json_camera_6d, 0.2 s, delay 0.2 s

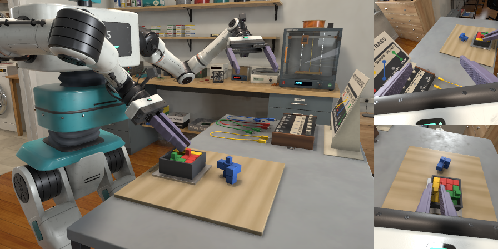R -9 55 792, 70 70 -14, -41 24 -88, 19. L 244 -197 1027, 15 75 -64, -99 9 -13, 128. Base. Camera 336, 1 -96 -27
{"right": {"position": [-0.009, 0.055, 0.792], "rotation": [0.578, -0.678, -0.453, -0.411, 0.237, -0.880], "gripper": 0.019}, "left": {"position": [0.244, -0.197, 1.027], "rotation": [0.045, -0.650, -0.758, -0.987, 0.087, -0.133], "gripper": 0.128}, "base": [0.000, 0.000, 0.000]}

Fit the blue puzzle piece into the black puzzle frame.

{"right": {"position": [0.005, 0.026, 0.775], "rotation": [0.574, -0.666, -0.476, -0.443, 0.236, -0.865], "gripper": 0.059}, "left": {"position": [0.244, -0.197, 1.027], "rotation": [0.045, -0.650, -0.758, -0.987, 0.087, -0.133], "gripper": 0.128}, "base": [0.000, 0.000, 0.000]}
